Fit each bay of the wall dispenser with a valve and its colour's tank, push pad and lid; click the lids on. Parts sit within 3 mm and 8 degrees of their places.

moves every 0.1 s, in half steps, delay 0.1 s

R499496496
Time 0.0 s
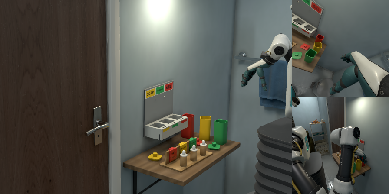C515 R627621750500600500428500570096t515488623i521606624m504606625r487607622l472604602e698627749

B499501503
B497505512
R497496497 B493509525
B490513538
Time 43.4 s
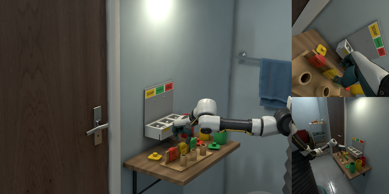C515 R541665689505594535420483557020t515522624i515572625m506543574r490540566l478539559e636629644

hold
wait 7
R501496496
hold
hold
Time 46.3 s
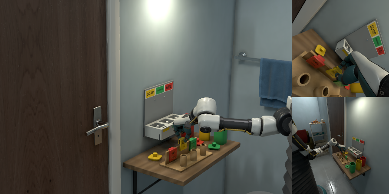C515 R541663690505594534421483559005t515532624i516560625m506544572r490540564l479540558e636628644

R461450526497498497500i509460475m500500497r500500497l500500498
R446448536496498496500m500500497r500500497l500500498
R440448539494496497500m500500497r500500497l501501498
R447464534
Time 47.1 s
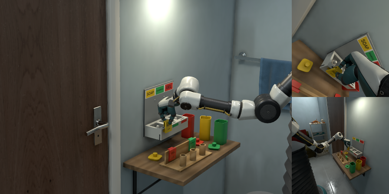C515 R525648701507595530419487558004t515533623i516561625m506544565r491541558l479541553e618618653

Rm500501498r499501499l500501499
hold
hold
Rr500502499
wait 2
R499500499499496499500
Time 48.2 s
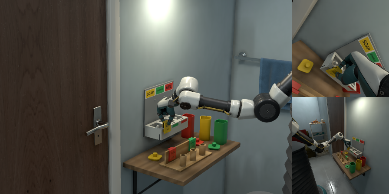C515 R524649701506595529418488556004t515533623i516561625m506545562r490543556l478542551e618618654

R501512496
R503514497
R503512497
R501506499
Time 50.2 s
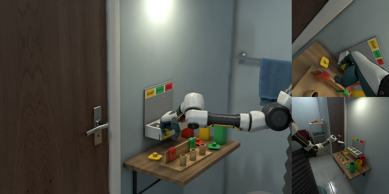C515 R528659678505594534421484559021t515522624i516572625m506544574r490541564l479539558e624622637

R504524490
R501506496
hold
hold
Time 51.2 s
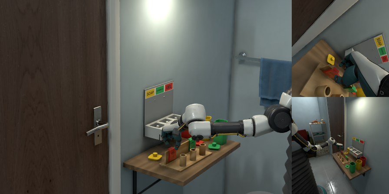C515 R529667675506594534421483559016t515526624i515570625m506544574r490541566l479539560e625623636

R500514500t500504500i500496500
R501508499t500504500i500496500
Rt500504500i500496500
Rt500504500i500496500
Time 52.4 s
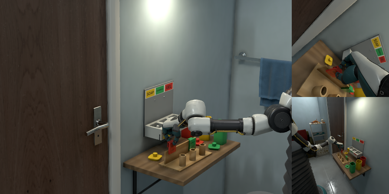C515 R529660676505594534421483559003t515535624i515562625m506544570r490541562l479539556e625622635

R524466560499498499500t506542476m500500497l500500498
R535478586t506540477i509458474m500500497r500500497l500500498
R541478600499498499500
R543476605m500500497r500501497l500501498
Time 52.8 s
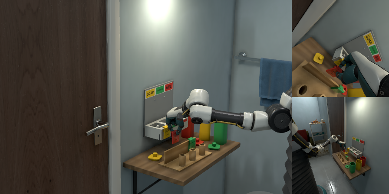C515 R535654693506594533420484558003t515535623i516562625m507544567r490541559l479540553e629625646

R542474604499500499500
R543474605499500499500m500500497
R543472603m500501498r499501499l500501499
R541474597499498499500
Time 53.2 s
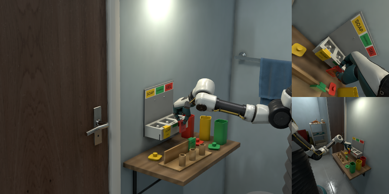C515 R544650715506595532420485558003t515535623i516562625m507544564r490542557l479541552e636626665

R534478587
R514488564499500499500
R495496541499500499500
R490498518
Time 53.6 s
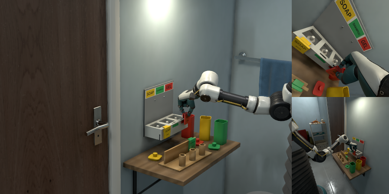C515 R547648729507595531419487558004t515535623i516562625m507545563r490542557l478541551e639623677

hold
hold
hold
hold
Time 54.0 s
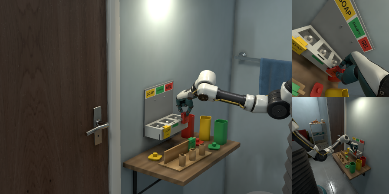C515 R546648731507595531419487558004t515535623i516562625m507545563r490542557l478541551e637622678

hold
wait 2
R499500499501498504500
R497504500501496507500
R499506501501496504500
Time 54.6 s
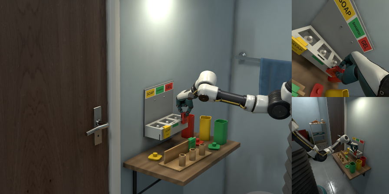C515 R546649731504595531419485556004t515535623i516562625m507545563r490542557l478541551e639622679

R500506500
R501508499
R501512496
R503514497
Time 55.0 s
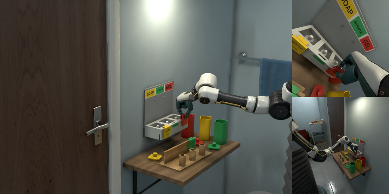C515 R546651731504595532418485556004t515535623i516562625m507545563r490542557l478541551e639622678

R501512499
R500506497
hold
hold
hold
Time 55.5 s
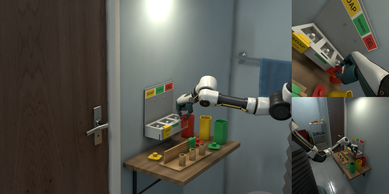C515 R546653731504595532418484556004t515535623i516563625m507545563r490542557l478541551e639623678

R501502499t503522491i504476490
Rt500501500i500500501
Rt500498500i500503500
R501498499t500497499i500505500
R500480497t500489500i500509500m500500502r500500502l500499501
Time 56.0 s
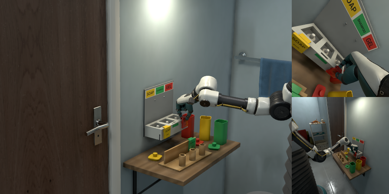C515 R546653731504595532418484556007t515533624i515565626m507545563r490542557l478541551e639623678

R502462490t500488500i500510500m500501504r500499504l500499504
R503468466501502501500t500492501i500504500m500498508r500499503l500499503
R505488442501504501500t500498501i500499500m500498508r500499506l501499505
R511516420503506500500l501499504
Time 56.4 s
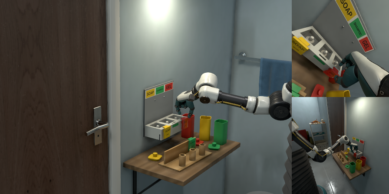C515 R546649727503595532419484556022t515521624i515573625m507544569r490541560l478540555e639624674

R519536410503506500500t500501500m500500503r500499505l501499504
R526554411503506500500r500500502
R525556423503506500500r500500501
R518552452
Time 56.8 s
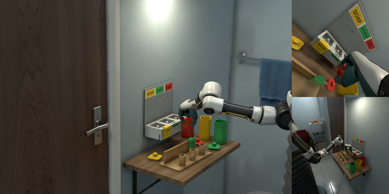C515 R549656711504594533421483559020t515522624i515572625m507543574r490540566l479539559e643629662

R510542476500502500500
R503524492500502500500
R500506497
hold
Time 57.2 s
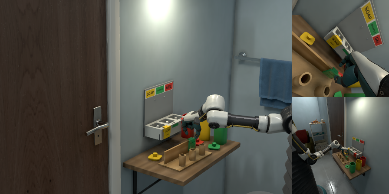C515 R552665705505594534423483561020t515522624i515572625m507543574r490540566l479539559e646631656

hold
hold
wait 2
R500506500500498500500t500505500i500495500
R500516500
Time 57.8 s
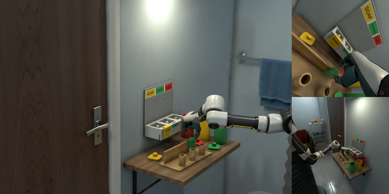C515 R551666705505594534422482561019t515523624i515571626m507543574r490540566l479539559e646631656

R501520499499498499500t500505500i500495500
R501516499t500504500i500495500
R501508499t500504500i500495500
Rt500504500i500494500
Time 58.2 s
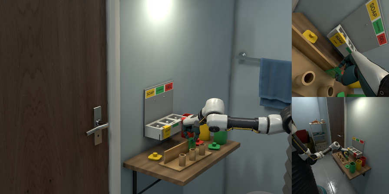C515 R552670705506594533422484560009t515529624i515564626m507543574r490540566l479539559e646631656

Rt500504500i501494500
Rt500507498i501492498
Rt502524490i504476489m500500498r500500498l500501498
R500494497t505539480i508463478m500500497r500500497l501500497
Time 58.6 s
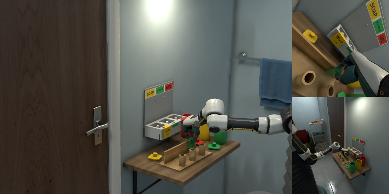C515 R552670705506594533422483560006t515531624i515561626m507543574r490540566l479539559e646631656

R500474497t506543476i509459474m500500497r500500497l501500497
R500452497t506543476m500500497r500500497l501501497
R500440500m500500497r500500497l501500498
R496440501t506541477i509458474m500500497r500500497l500500498
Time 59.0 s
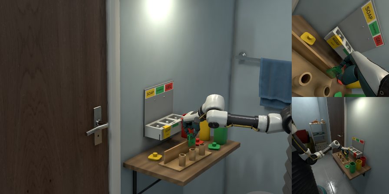C515 R552664705505594533422483560004t515534623i516561625m507544570r490540562l479540555e646631656

R479446512499498499500i509457473m500500497r500501497l500500498
R460452525497496497500
R446450536496496496500m500500497r500501497l500501498
R440448539494496497500
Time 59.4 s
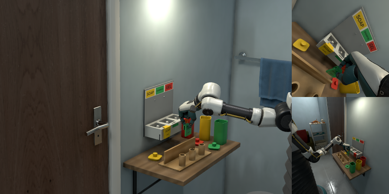C515 R546653709506595532421485559003t515534623i516561625m507544567r490541558l479540553e640629659

R448464533496496499500m500500497r500501498
R461484526
R480496514m500501498r499501499l500501499
hold
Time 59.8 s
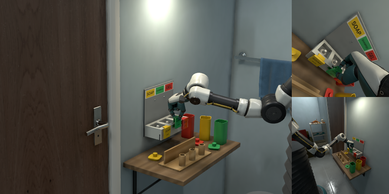C515 R535648716507595530419488558004t515534623i516561625m507544563r490542556l478541551e627621665

hold
hold
hold
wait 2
R499500499500500503500
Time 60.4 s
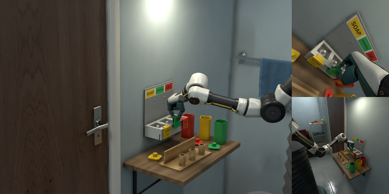C515 R535648716507595530419488557004t515534623i516561625m507545562r489542556l478541551e627621665

R496502499500502506500
R499504499
R501504499
R503508497
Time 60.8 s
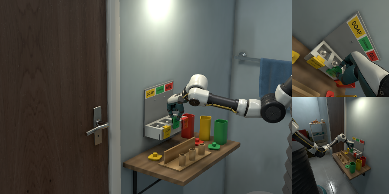C515 R535650716505595530420486558004t515534623i516561625m507545562r489542556l478541551e627622665

R501512499
R501514499
R501512499
R503506497
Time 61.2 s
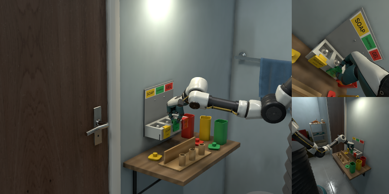C515 R535653716505595530420486558004t515534623i516561625m507545562r489542556l478541551e628622665

hold
Rt507540478r500501500
hold
hold
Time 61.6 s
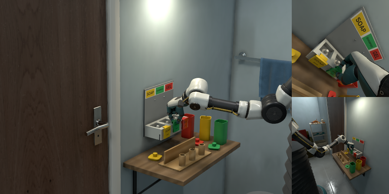C515 R535653716504595530420485558004t515534623i516561625m507545562r490543556l478541551e628622665

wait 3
R501502499t503522492i504475490
Rt500499500i500499500
R501504496t500498500i499503500
R501502496t500497500i498505500
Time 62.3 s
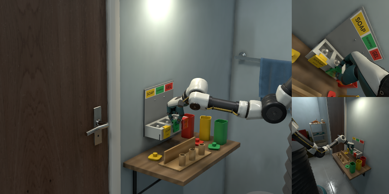C515 R535653716504595530420485558007t515531624i517562626m507545562r490543556l478541551e628622665

R504484499t500491500i499511500m500499503r500499502l500499501
R510464502t500478500i499523499m500499507r500500504l501497503
R535466511501498499500t500477500i499521499m500498507r500499504l501498505
R565482521t500485500i500513500m499500506
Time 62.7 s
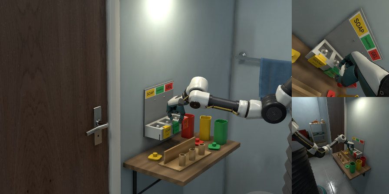C515 R536649717504595530420486558030t515517624i515580625m507543567r490543559l478539553e630623667

R593498530503500497500m499500505r500497504
R604504536r500498504l500500502
R611508537501500499500r500499505
R612504539m500500501r500500502l500500502
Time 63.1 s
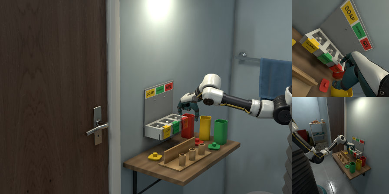C515 R552649722505595531419486558044t515506624i515588626m506543573r490540563l478539556e645626674

R611500537501500499500r500500502l501500502
R608500537503500497500
R601502536l501500501
R590504530501500499500l500500501
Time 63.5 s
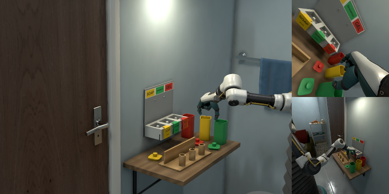C515 R578651732506594533419485557044t515506624i515588626m506543574r490540566l479539559e678614699

R559514518501500499500
R530524508
R510518502
R501506499
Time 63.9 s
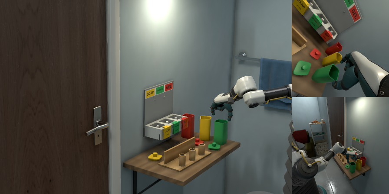C515 R589654736506594533419485557044t515506624i515588626m506543574r490540566l478539560e687604706

hold
hold
R499498499
hold
hold
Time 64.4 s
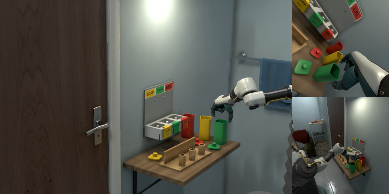C515 R589655736507594533419485557044t515506624i515588626m506543574r490540566l478539560e687605706

R496498499
hold
hold
hold
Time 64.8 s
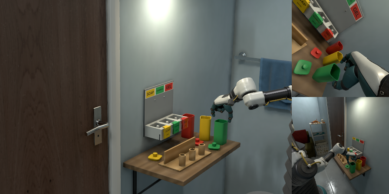C515 R589655736507594533419485557044t515506624i515588626m506543574r490540566l478539560e686605705

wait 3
R497510497501500499500t500505500i500496500
R496522499
R496526499t500505500i500496500
R499520499500502500500t500504500i500496500
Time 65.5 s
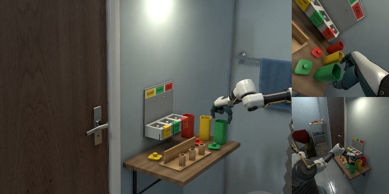C515 R589658736507594534419486557038t515510624i515584626m506543574r490540566l478539560e686610701

R499512499t500504500i500495500
Rt500504500i500495500
R499498499i500495500
Rt501500500i500499500
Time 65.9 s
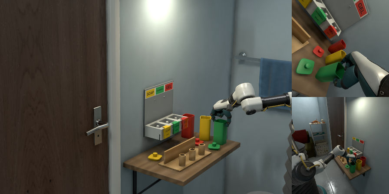C515 R589661736507594534420486558033t515514624i515580626m506543574r490540566l478539560e685611699

Rt500505500i500494499m500500499r500500499l501500499
R500494497t501511499i501489499m500500497r500500497l501500497
R500484497500496500500t500515498i501486498
R497470497500490500500m500500497r500500497l501500497
